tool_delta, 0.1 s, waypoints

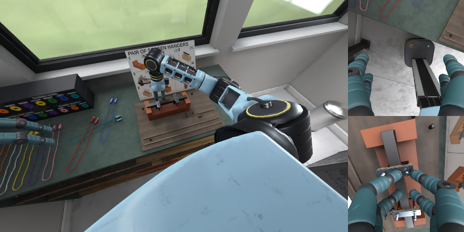R -77 497 428, 0 100 0, -14 0 99, 12, tips 19 -14 132, 19 15 132, -19 13 131, -19 -13 131. L -342 251 61, 0 100 0, 81 0 59, 112, tips 19 66 131, 19 -66 131, -19 -66 131, -19 66 131. Base. Head -36 58. Camera 630, 0 85 52, 100 0 0

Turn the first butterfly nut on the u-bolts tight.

R500498501500500512488t500501500i500495498m500500501r500499500 L500501500500500500500 B500500500 E501500
